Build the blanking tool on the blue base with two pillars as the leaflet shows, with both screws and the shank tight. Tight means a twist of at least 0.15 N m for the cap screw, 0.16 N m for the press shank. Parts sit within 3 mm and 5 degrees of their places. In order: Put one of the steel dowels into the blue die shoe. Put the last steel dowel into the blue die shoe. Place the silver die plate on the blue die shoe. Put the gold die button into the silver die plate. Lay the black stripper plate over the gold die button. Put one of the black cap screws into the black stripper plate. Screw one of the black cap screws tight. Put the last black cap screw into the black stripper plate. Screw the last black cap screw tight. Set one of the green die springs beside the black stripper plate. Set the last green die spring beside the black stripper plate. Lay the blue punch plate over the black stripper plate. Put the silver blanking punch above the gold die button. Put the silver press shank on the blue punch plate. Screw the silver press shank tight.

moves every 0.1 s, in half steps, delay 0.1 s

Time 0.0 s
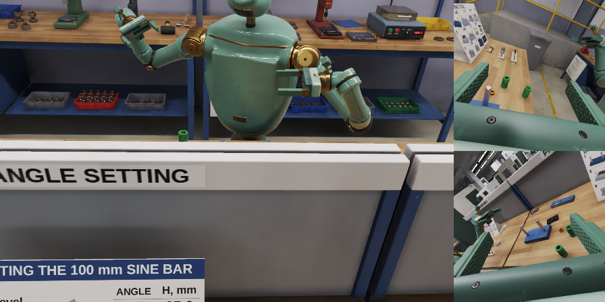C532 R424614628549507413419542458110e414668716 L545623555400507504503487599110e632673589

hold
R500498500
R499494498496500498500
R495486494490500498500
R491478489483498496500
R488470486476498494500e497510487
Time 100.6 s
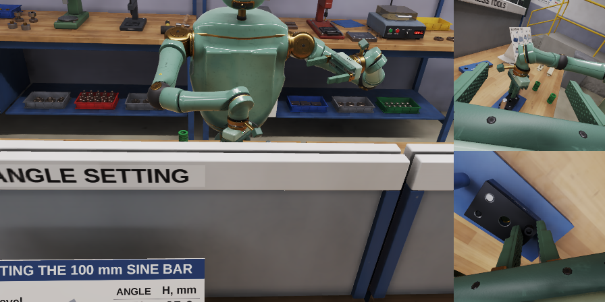C532 R514687534500600501465501406022e449645564 L577615558409507459459486590110e648649638

R501500502500454500500
hold
hold
hold
R498498501498500501478
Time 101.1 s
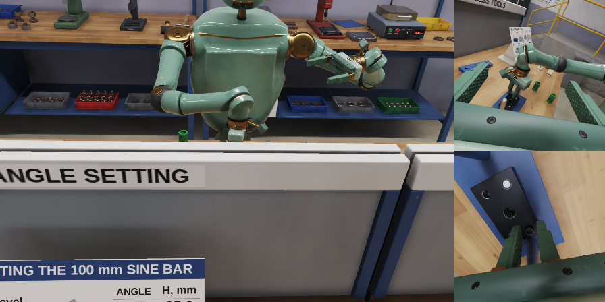C532 R514688534501600501484501401022e450647564 L577615558409507459459486590110e648649638

hold
hold
hold
R500498500500528500500
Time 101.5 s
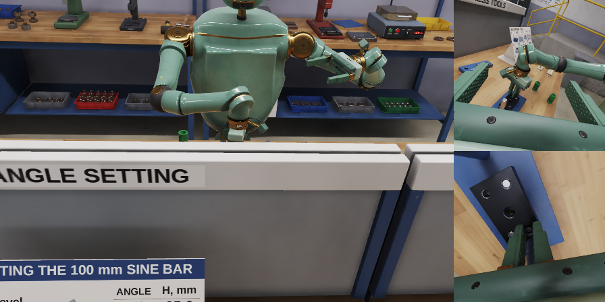C532 R514687534500600501485501401012e450647564 L577615558409507459459486590110e648649638

R500498500500574500500
R500498500499608498500
R500500500499618498500
R498500501499620498500
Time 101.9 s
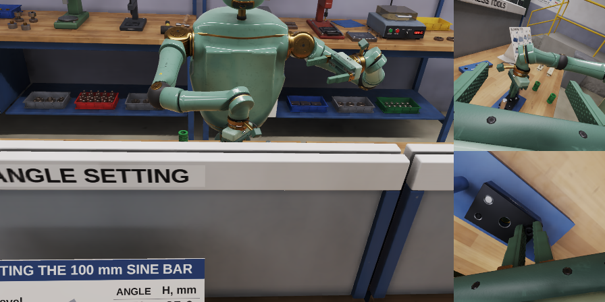C532 R514687534500600501424501435012e448642563 L577614559409507459459486590110e648649638

R498500501500618500500
R498500501500620500500
R497500500500620500500
R497500500500620500500
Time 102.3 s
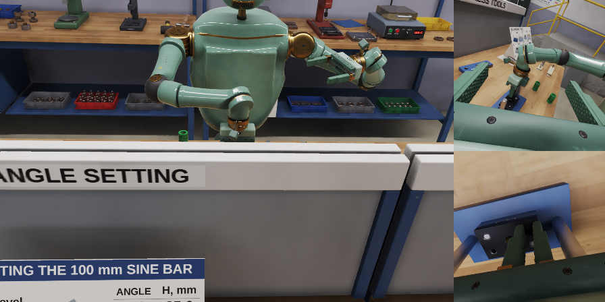C532 R514687534500600501402500518012e447635561 L577615559409507459459486590110e648649638

R497500500500620500500e499478496
R497500500500620500500
R497500500500618500500
R497500500498618501500
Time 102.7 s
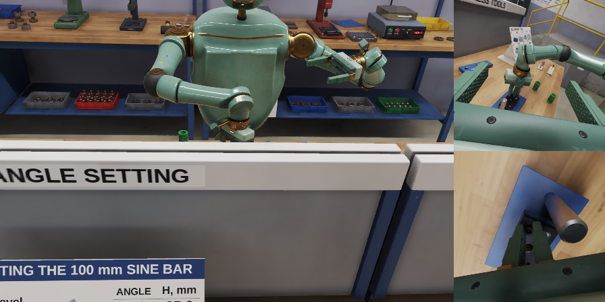C532 R514687534501600501453499588012e447629560 L577615559409507459459486590110e648649638

R496500501498620501500
R496500501500618500500
R496500501500618500500
R496500501500618500500
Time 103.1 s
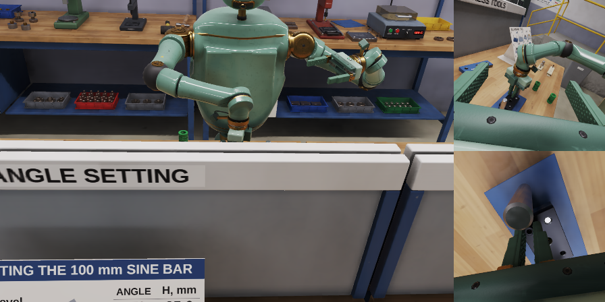C532 R514687534501600501540499592012e447623560 L577615558409507459459486590110e648649638

R496500501498620501500
R496500501500620503500
R494500502500620500500
R494500502500618500500
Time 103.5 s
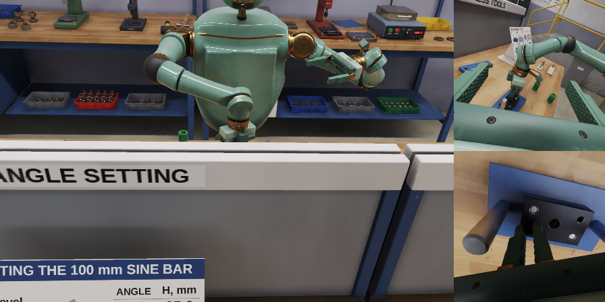C532 R514687534501600501596499526012e448616560 L577615558409507459459486590110e648649638

R494500502500620500500
R494500502501620502500
R494500502500620503500
R494500502500592503500
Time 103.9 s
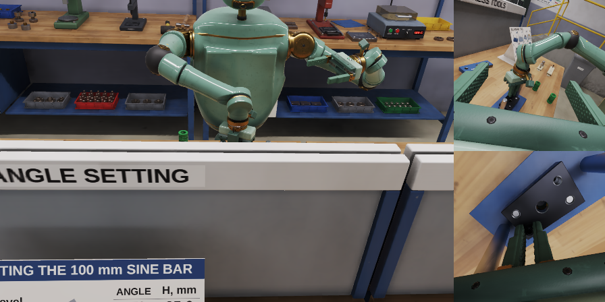C532 R514687534501600501581500441012e450609560 L577615558409507459459486590110e648649638

R494500502500544503500
hold
R494498502501500502500
hold
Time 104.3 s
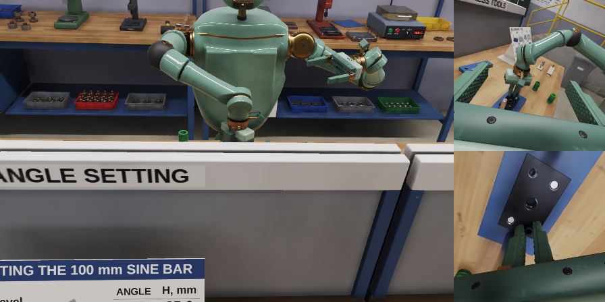C532 R514687534501600501567500426012e451607561 L577615558409507459459486590110e648649638

hold
R498498501500500500500
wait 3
R498498501500500500500
hold
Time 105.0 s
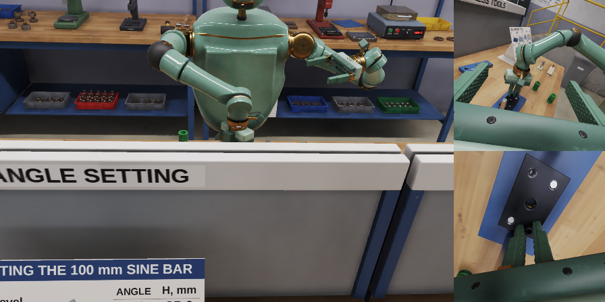C532 R514687534501600501566500425012e451607561 L577615558409507459459486590110e648649638

hold
hold
R498498501500500500500
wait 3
R498498501500500500510
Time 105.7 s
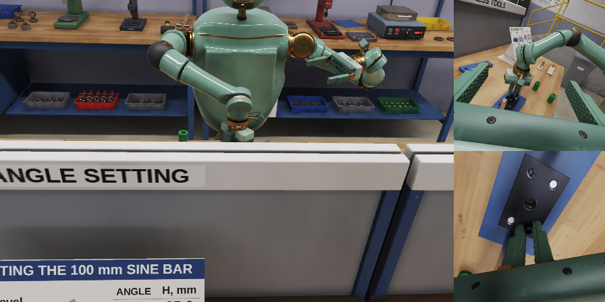C532 R514687534501600501566500425012e451607561 L577615558409507459459486590110e648649638

hold
hold
R501500502
R501500502500492500500
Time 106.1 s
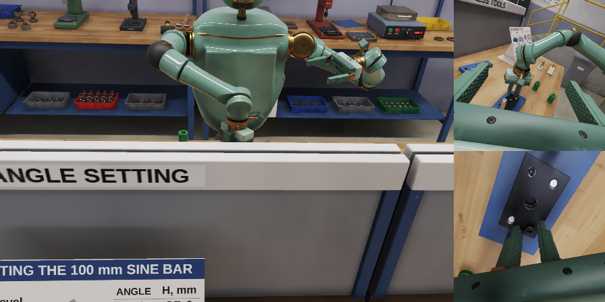C532 R514687534501600501566500425022e451607561 L577615558409507459459486590110e648649638

R498500501498452501500
R497500500498410501500
R497500500501390502500
R500500500501388502500
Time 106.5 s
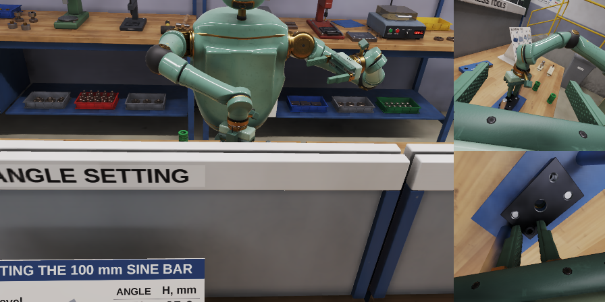C532 R514687534500600501596500471022e449612560 L577615558409507459459486590110e648649638

R501500502500388500500
R501500502500386500500
R500500500500388500500
R500500500500386500500
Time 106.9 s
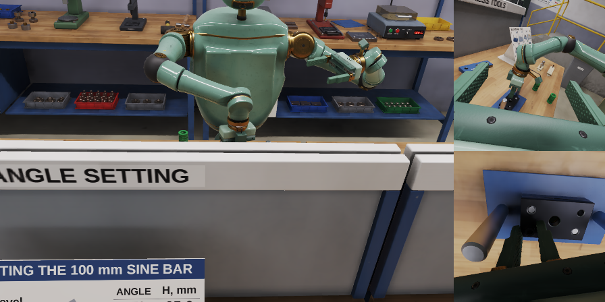C532 R514688534500600501585499553022e448619560 L577615559409507459459486590110e648649638

R500500500500388500500
R501498502501388502500
R501498502501386502500
R501500502500388500500
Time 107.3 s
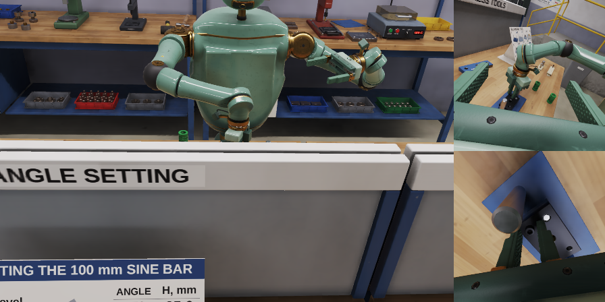C532 R514687534500600501517499599022e447625560 L577615558409507459459486590110e648649638

R498500501500386500500
R498498501500386500500
R500498500500386500500
R501500502500388500500
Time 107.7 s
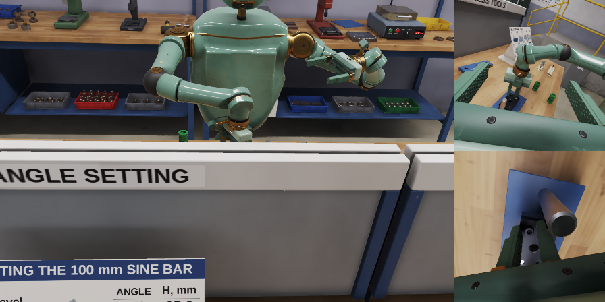C532 R514687534500600501436499577022e447631561 L577615558409507459459486590110e648649638

R501500502500390500500
R501500502500386500500
R500498500500386500500
R500498500500386500500
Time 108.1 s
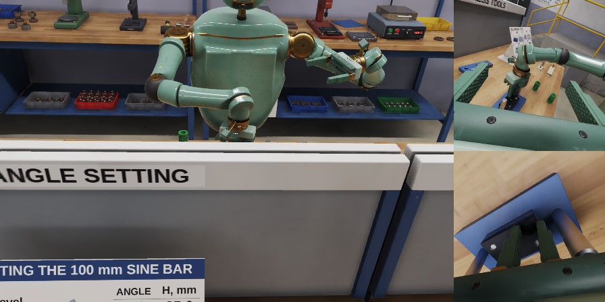C532 R514688534500600501400500503022e448637562 L577615558409507459459486590110e648649638

R500500500500388500500
R501500502500388500500
R501500502500388500500
R500498500500392500500
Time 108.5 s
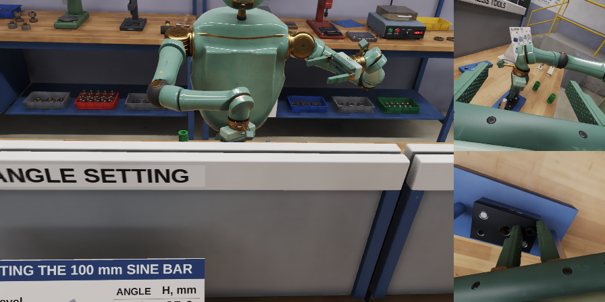C532 R514688534500600501431501428022e449642563 L577615558409507459459486590110e648649638

R498498501500428500500
hold
hold
R500500500500500500500
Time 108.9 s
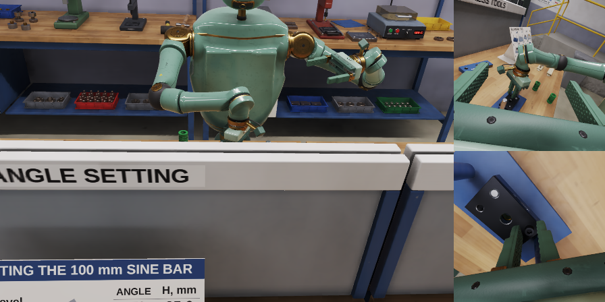C532 R514688534500600501457501410022e449644563 L577615558409507459459486590110e648649638

hold
hold
R501498502500500500478
hold
hold
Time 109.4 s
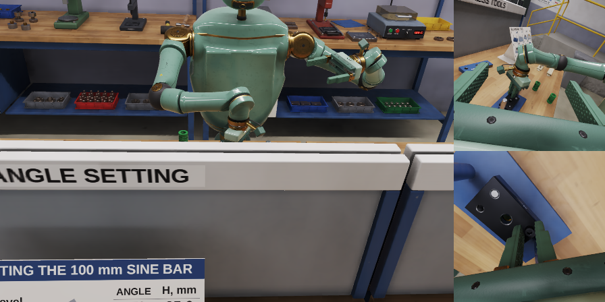C532 R514688534500600501458501409012e449644563 L577615558409507459459486590110e648649638

hold
R498500501500506500500
R498500501500544500500e497496500
R498500501500588500500
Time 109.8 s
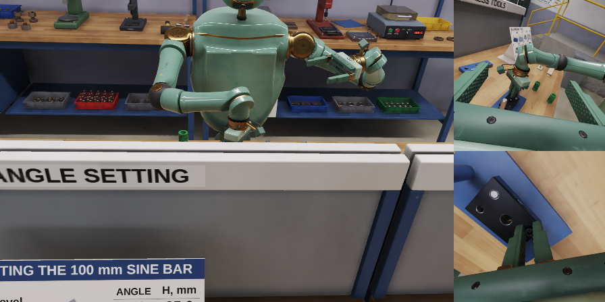C532 R514688534500600501445501416012e449644563 L577615558409507459459486590110e648649638

R498500501500610500500
R498502501500614500500
R500502503500614500500
R500502503500616500500
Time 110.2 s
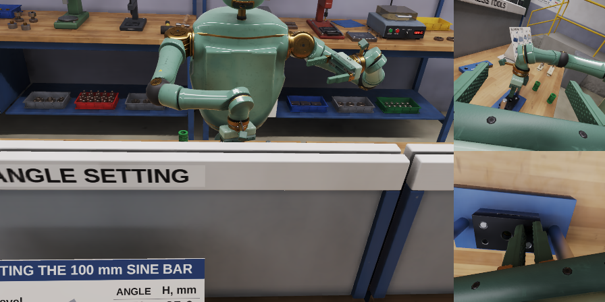C532 R514688534501600501401501484012e448638562 L577615559409507459459486590110e648649638

R500502503500616500500
R500504503500614500500
R500504503500614500500
R500504503500616500500
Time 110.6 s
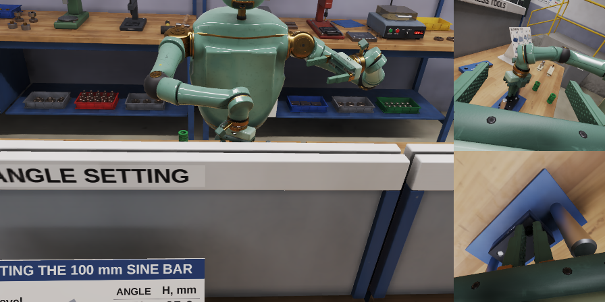C532 R514687534501600501424500565012e447632561 L577615559409507459459486590110e648649638

R501504502500616500500
R501506502500614500500
R501506502500614500500
R501506502500614500500
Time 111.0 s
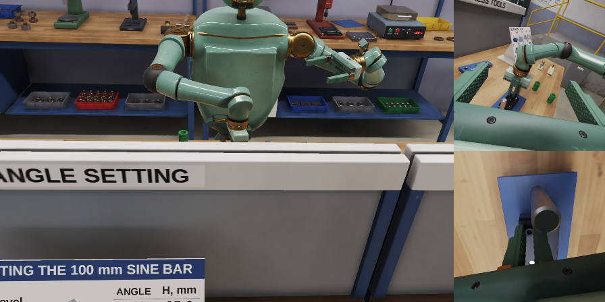C532 R514687534500600501500499600012e447626560 L577614559409507459459486590110e648649638

R501506502500616500500
R500506500500614500500
R500506500499614498500
R500506500497614500500
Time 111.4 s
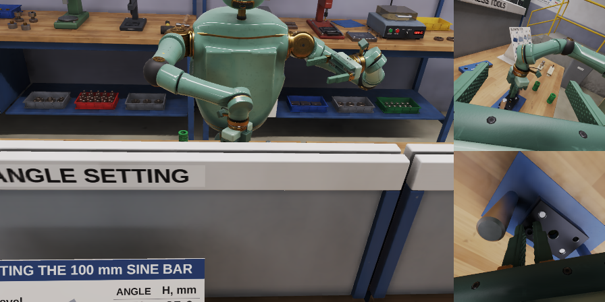C532 R514688534501600501576499565012e448619560 L577614559409507459459486590110e648649638

R499506498498616501500
R499506498500614500500
R499506498500616500500
R497506500500616500500
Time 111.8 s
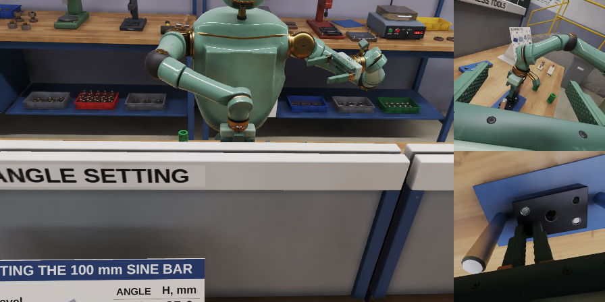C532 R514688534501600501599500485012e450613560 L577614559409507459459486590110e648649638

R497506500498618501500
R496506498498610501500
R496506498498574501500
hold
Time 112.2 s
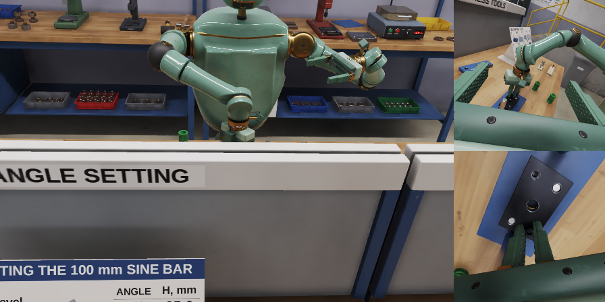C532 R515688534501600501563500422012e452607561 L577615559409507459459486590110e648649638

hold
hold
R494506500501536502500
R494506500498568501500
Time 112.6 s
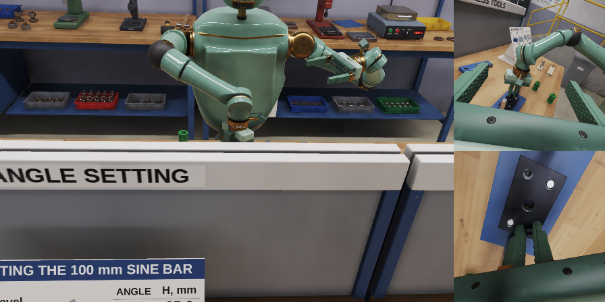C532 R515688534501600501553500415012e452606561 L577615559409507459459486590110e648649638

R494506500498552501500
hold
hold
hold
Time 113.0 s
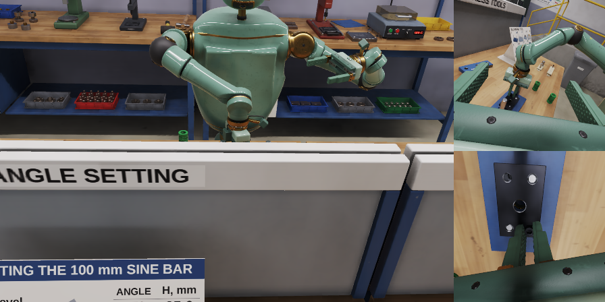C532 R515688534501600501532500405012e453604561 L577615559409507459459486590110e648649638

R500500500500500500500
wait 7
R500500500500500500511
hold
hold
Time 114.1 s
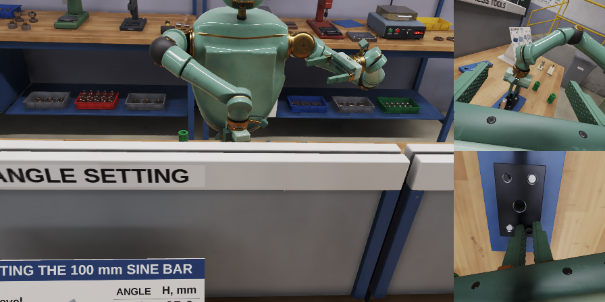C532 R515688534501600501531501405023e453604561 L577615559409507459459486590110e648649638

hold
R498498501
R498490501
R497476500
R497446500
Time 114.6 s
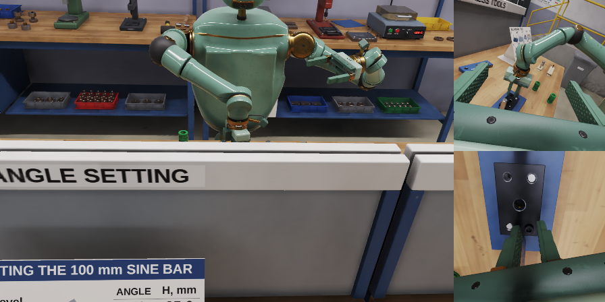C532 R514685534501600501532500405023e453603562 L577615558409507459459486590110e648649638

R494418502500498503500
R481406503500492503500
R463412506500484500500
R433444507503474500500
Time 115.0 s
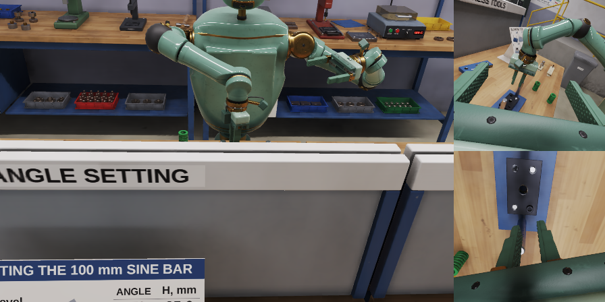C532 R510667534500600500537500407023e447592565 L577615559409507459459486590110e648649638

R408478510503464500503
R396500510501460502500
R396508510501460502506
R397512512501460502500
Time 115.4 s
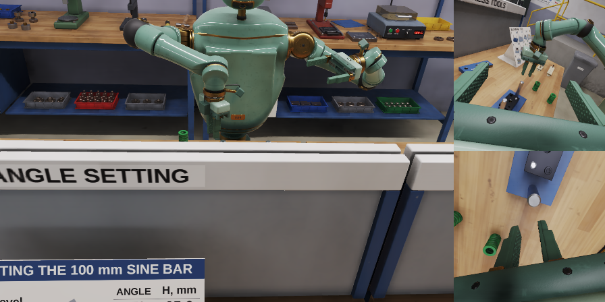C532 R489665536500600500562500421030e427594570 L577615558409507459459486590110e648649638

R398512513501460502503
R397512512501460502500
R398512510503460500504
R398512510501460502500
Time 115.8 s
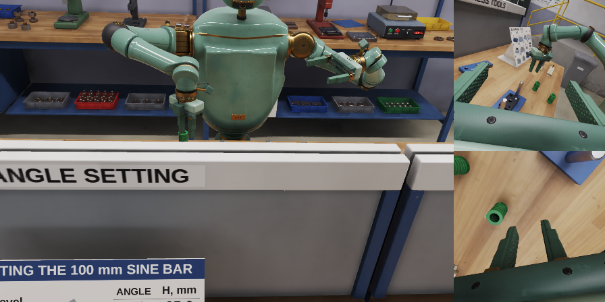C532 R467667538501600501582500443037e408600579 L577615559409507459459486590110e648649638

R397512512501460502500
R397514512503460503500
R396514510503460503500
R396512510501460502500
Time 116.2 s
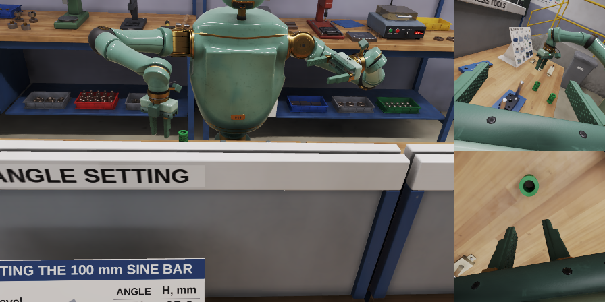C532 R445670540500600501595500470037e395607591 L577615559409507459459486590110e648649638

R398512510501460502500
R397512512501460502500
R396510510501460502500
R398512510501462502500
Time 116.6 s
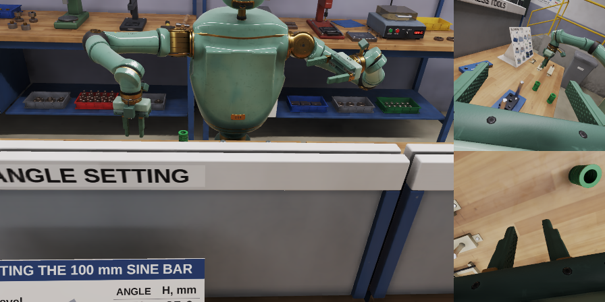C532 R423672542500600501600500499037e386614603 L577615559409507459459486590110e648649638

R398512510500462500500
R398510510500460500500
R398510510501460502500
R398510510501460502500
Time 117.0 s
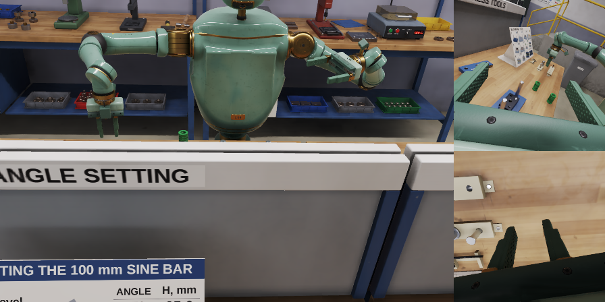C532 R401674544500600501596500528037e381618613 L577614559409507459459486590110e648649638

R399510507498460501500
R400510509498462501500
R398510510501462502500
R397510509501460502500
